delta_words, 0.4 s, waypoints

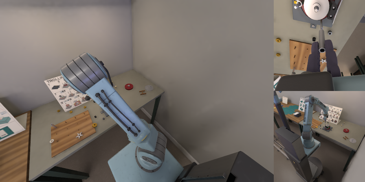R -269 542 468, 0 100 0, 89 1 -46, 10. Base. Camera 1512, 0 70 72, 100 0 0

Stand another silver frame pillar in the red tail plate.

R down 9 close 10
